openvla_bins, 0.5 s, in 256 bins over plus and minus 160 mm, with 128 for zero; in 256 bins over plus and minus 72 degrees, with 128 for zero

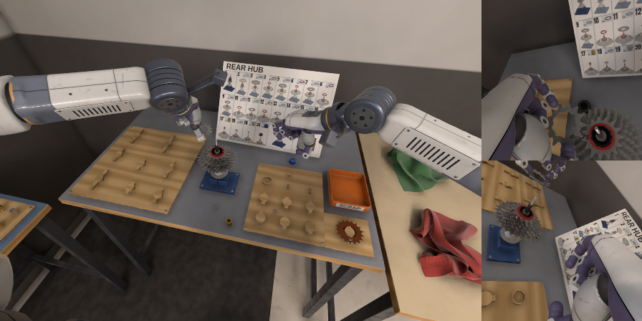R 127 -36 595, -15 59 80, -72 -62 32, 30, tips 16 16 107, 16 79 108, 6 44 75, -10 40 66, -21 39 60. L -109 -82 620, 21 66 72, 27 67 -69, 32, tips 15 -15 109, 16 -79 109, 6 -45 63, -10 -42 56, -22 -42 51. Base. Head 13 45. Camera 594, 0 -70 -71

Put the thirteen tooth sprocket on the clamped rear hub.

128 128 128 128 128 128 81 128 128 128 128 128 128 128 128 128 128 128 128 128 128 128 151 157 154 126 130 130 45 129 127 128 128 128 128 128 128 128 128 127 127 128 128 128 128 128 128 128 128
